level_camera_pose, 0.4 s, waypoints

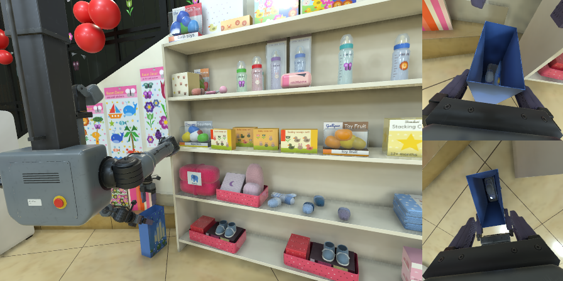R -427 585 1342, -1 100 0, 88 0 -47, 75. L -454 701 1312, 39 58 71, 88 0 -47, 94. Base. Camera 937, -1 15 99, 100 5 0
R393646585499600500588500453075 L386675578539558571588500453094 B500500500

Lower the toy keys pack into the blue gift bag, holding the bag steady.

R392635577499600499588500453094 L381667568539558571588500453094
